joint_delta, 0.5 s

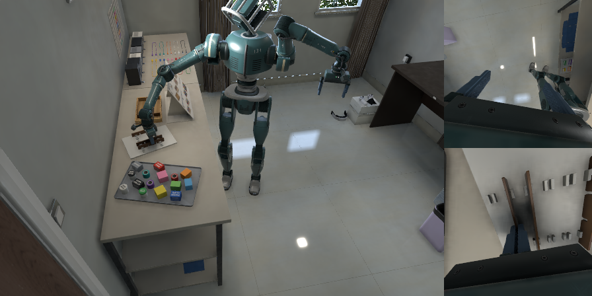R joints 51 57 -70 55 -98 67 44, 471 -513 835, 0 1 -100, -74 -67 -1, 3. L joints 140 -10 110 108 44 71 99, 313 475 1216, 0 0 -100, 0 -100 0, 110. Torso joints 500. Base. Camera 1645 190 1984, -72 -16 -68, -21 98 0

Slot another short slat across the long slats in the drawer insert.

R529578512613502558544497 L500500500501500500500500 B500500500
